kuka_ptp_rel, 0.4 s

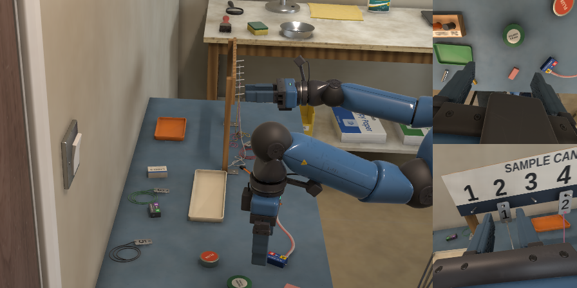R joints 7 -3 98 64 -18 116, 635 -224 1004, 99 16 -5, 16 -99 0, 36. L joints 19 21 94 0 -115 -19, 521 369 941, 0 0 -100, 0 -100 0, 94. Torso joints 724. Base. Camera 431 1511 1737, 15 -88 -45, -98 -18 4

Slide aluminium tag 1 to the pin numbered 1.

R: PTP_REL {A1 -1.10, A2 3.02, A3 -3.74, A4 0.66, A5 1.47, A6 -0.73}
L: PTP_REL {A1 -0.03, A2 0.07, A3 -0.15, A4 -0.02, A5 0.06, A6 0.03}
